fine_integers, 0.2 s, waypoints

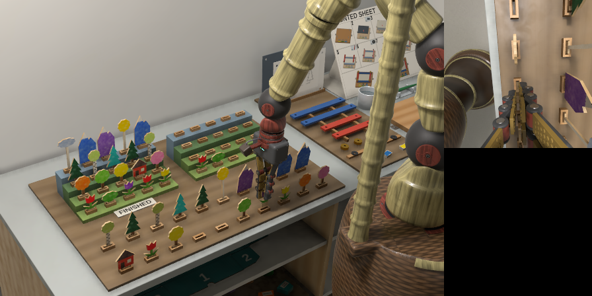R 312 287 74, 0 0 -100, 95 32 0, 3. Base. Camera -1031 849 1155, 80 -26 -55, -28 -96 4
31157,28710,7380,-18266,-25553,-36,299,0,0,0

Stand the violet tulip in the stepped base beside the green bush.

34172,28898,15350,-18317,-25500,-29,0,89,51,-2
